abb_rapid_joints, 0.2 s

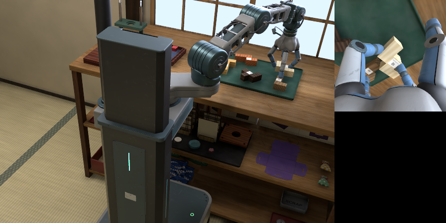R joints 65 -39 61 44 0 74 58, 607 -387 845, 0 0 -100, 10 -100 0, 49, tips 0 -34 157, 102 0 154, 0 34 158, -102 0 153. Torso joints 544. Base. Camera -1109 -482 1737, 75 29 -59, 38 -92 3
MoveAbsJ [65.3,-38.9,61.3,44.3,-0.4,74.4,58.3], vmax, fine, tool0;
g_MoveTo 48.9;
Set_thumb [0.0,-33.8,156.8];
Set_index [102.1,0.0,153.6];
Set_middle [0.0,34.1,157.5];
Set_ring [-101.9,0.0,153.5];
Set_torso [543.6];
Set_base [0.0,0.0,0.0];

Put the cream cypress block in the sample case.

MoveAbsJ [65.4,-39.2,60.5,44.7,-0.3,74.8,58.3], vmax, fine, tool0;
g_MoveTo 34.1;
Set_thumb [0.0,-19.1,151.2];
Set_index [98.5,0.0,155.3];
Set_middle [0.0,8.7,146.9];
Set_ring [-97.5,0.0,155.9];
